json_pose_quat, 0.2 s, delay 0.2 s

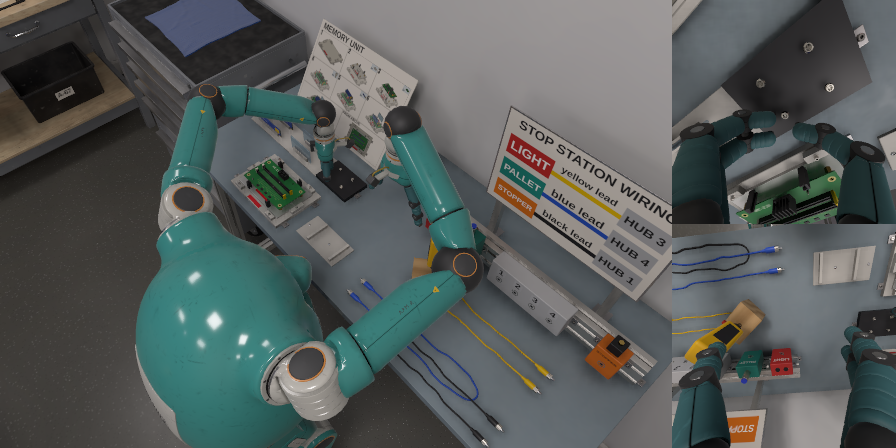R 439 18 260, 0 0 -100, 0 100 0, 126, tips 0 -75 146, 12 74 147, -12 74 147. L 480 361 33, 0 0 -100, -58 -81 0, 16, tips 0 17 129, 12 -16 130, -12 -16 130. Base. Camera -109 -533 1206, 34 50 -80, 79 -61 -4
{"right": {"position": [0.439, 0.018, 0.260], "rotation": [0.000, -0.001, -1.000, -0.001], "gripper": 0.126, "thumb": [0.000, -0.075, 0.146], "index": [0.012, 0.074, 0.147], "middle": [-0.012, 0.074, 0.147]}, "left": {"position": [0.480, 0.361, 0.033], "rotation": [0.000, 0.952, -0.306, 0.000], "gripper": 0.016, "thumb": [0.000, 0.017, 0.129], "index": [0.012, -0.016, 0.130], "middle": [-0.012, -0.016, 0.130]}, "base": [0.000, 0.000, 0.000]}

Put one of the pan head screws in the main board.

{"left": {"position": [0.481, 0.360, 0.025], "rotation": [0.000, 0.952, -0.305, 0.000], "thumb": [0.000, 0.017, 0.130]}}
